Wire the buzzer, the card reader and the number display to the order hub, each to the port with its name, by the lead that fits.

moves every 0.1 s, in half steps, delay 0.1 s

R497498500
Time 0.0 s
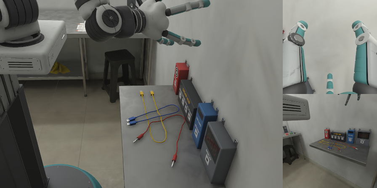C534 R533553427581507558559500419158t500410647i585472647m553573647r447573647l415472647e428473431

R497508497497504503500t500504500i496501500m498497500r502497500l504501500
R498520491494508508500t500507500i493502500m496494500r504494500l507502500
R498536486489514515500t500510500i491503500m494492500r506492500l509503500
R498550483483520520500t500510500i490503500m494492500r506492500l510503500
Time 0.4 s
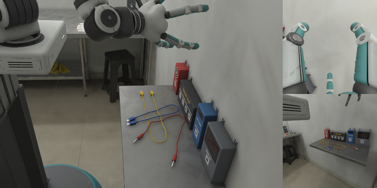C534 R533558425584515553554499416150t500417647i579474647m549567647r451567647l421474647e427472432

R499556480480520523500t500509500i490503500m494491500r506491500l510503500
R499560480478520524500t500506500i490504500m494491500r506491500l510504500
R500560479478518524500t500505500i490504500m494491500r506491500l510504500
R501562480477518525500t500505500i490504500m493491500r507491500l510504500
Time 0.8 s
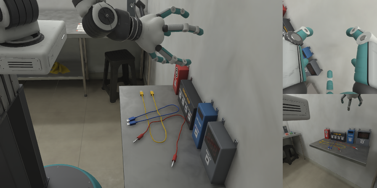C534 R533572420586537536541494409126t500427647i567478647m541556647r459556647l433478647e425472434

R501562480477516525500t500506500i490503500m493491500r507491500l510503500
R501562480478514527500t500508500i489503500m493491500r507491500l511503500
R503562482477512528500t500508500i489503500m493491500r507491500l511503500
R504562483477512528500t500509500i489503500m493491500r507491500l511503500
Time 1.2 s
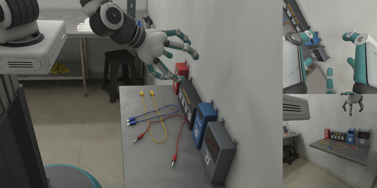C534 R534586416580556521534486407106t500434647i556482647m534547647r466547647l444482647e427472435

R504560483475512527500t500509500i489504500m493491500r507491500l511504500
R504560483475510527500t500509500i489504500m493490500r507490500l511504500
R504560486477508528500t500509500i489504500m493490500r507490500l511504500
R504562486477508528500t500509500i488504500m493490500r507490500l512504500
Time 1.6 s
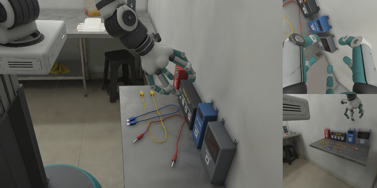C534 R535600412568574503531476408081t500445647i544486647m526537647r474537647l456486647e433474435

R505560488475506527500t500510500i488504500m493490500r507490500l512504500
R505558488475506527500t500511500i489504500m495494500r505494500l511503500
R506558489475506527500t500512499i494502499m496495499r504495499l506502499
R506558489475504527500t500512499i496501499m497496499r503496499l504501499
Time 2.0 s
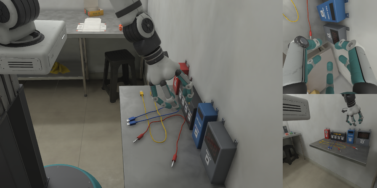C534 R536614409550585486533466412056t500457647i531490647m519527647r481527647l469490647e444478435

R506558489474504525500t500511500
R506558492474506525500t500503499i493502498m496494498r504494498l507502498
R506558495474506525500t500511496i481506492m489484492r511484492l519506492
R506558495474504525500t500502500i500500501m500500501r500500501l500500501
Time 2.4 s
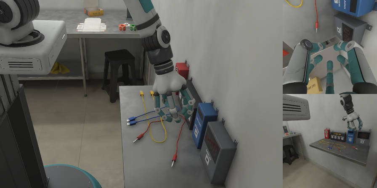C534 R537628406532589467537456418041t500468646i526492646m516522646r484522646l474492646e458487437

R506560495474504525500t500503499i498501499m499498499r501498499l502501499
R506560495473506526500t500498502i510497504m506508504r494508504l490497504
R505560496471506525500m504505502
R506562498471506522500
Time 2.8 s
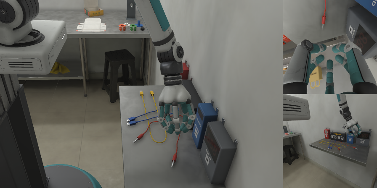C534 R539642405512585448544449426036t500471646i524493645m515520645r485520645l476492645e473501441

R506562498471506522500
R506564500471506522500
R504558502476506518500
R501544502481506511500
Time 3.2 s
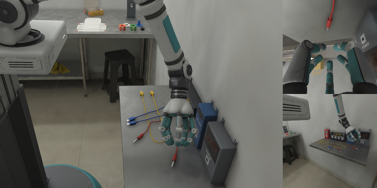C534 R540656404495572431551442436041t500471646i527491646m517523646r483523646l473491646e486522447

R498524501488504505500
R497508500
R499500498500500500500
hold
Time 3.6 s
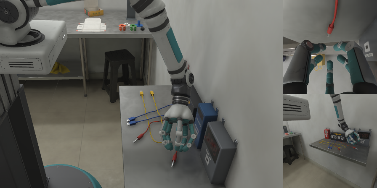C534 R540660404491567426551440439041t500471646i527491646m517523646r483523646l473491646e490533449

hold
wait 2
R497496497
hold
hold
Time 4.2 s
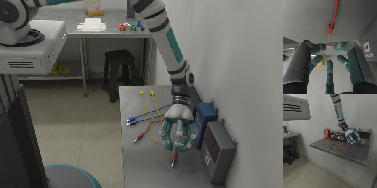C534 R540660404491567426551440439041t500471646i527491646m517523646r483523646l473491646e490532449

R499500498
R498510501
R501524504
R502532506
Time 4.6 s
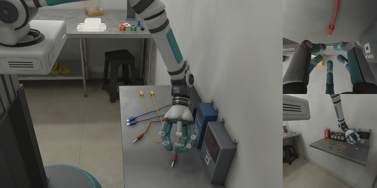C534 R540663405491567426551440439041t500471646i527491646m517523646r483523646l473491646e491535450

R501534504
R500534503500500500500
R498532501
R499524498
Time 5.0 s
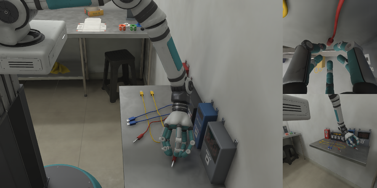C534 R541670406490567426551440439041t500471646i527491646m517523646r483523646l473491646e492541450

R499514498
hold
hold
R499500498t500499501
Ri501499500
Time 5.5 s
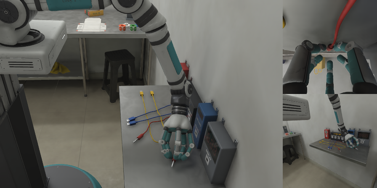C534 R541673406491567426551440439040t500472646i527492646m517523646r483523646l473491646e492544450

Rt500500501i499499500m499499500r501499500l501500500
R499502498t500503500i496500500m497496500r503496500l505502500
R499504498t500507500i493502500m495493500r505493500l508503500
R499506498t500509500i490502500m494491500r506491500l510503500
R499504498t500510501i490502501m493491500r506491500l511503500
R499504498t500500499i498499498m498498498r502498498l503501498
